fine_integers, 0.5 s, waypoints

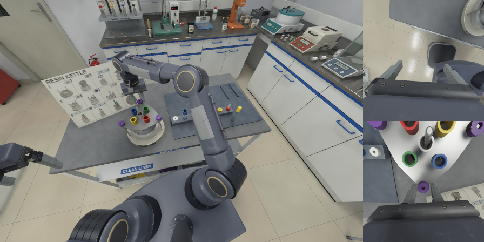R 575 12 166, 0 0 -100, 3 100 0, 36. L 271 341 286, 0 0 -100, 0 -100 0, 110. Base. Head -22 55. Camera 39 -26 659, 53 -22 -82, -37 -93 0
57532,1197,16628,-429,-31380,-52,3590,27129,34067,28590,31408,-3,-25,11000,0,0,0,-3840,9598

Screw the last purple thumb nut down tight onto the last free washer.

57533,1144,16585,1141,-31351,-52,0,27122,34053,28595,31412,-2,-29,11000,9,17,3,-3836,9596
